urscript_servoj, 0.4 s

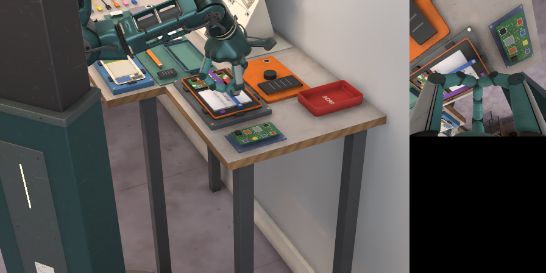R joints 50 -11 116 25 -74 140, 298 -189 66, 0 0 -100, -98 18 0, 6, tips 0 -12 136, 9 5 135, -11 6 137. Torso joints 770. Base. Camera -898 -745 836, 74 38 -56, 44 -90 -4
servoj([0.8688, -0.1896, 2.0226, 0.4360, -1.2878, 2.4512])
rq_move(244)
set_thumb([0.000, -0.012, 0.136])
set_index([0.009, 0.005, 0.135])
set_middle([-0.011, 0.006, 0.137])
set_torso([0.770])
set_base([0.000, 0.000, 0.0000])

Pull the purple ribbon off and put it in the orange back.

servoj([0.7511, 0.0419, 1.7958, 0.3730, -1.2478, 2.5629])
rq_move(255)
set_thumb([0.000, -0.006, 0.132])
set_index([0.004, 0.002, 0.131])
set_middle([-0.004, 0.000, 0.131])
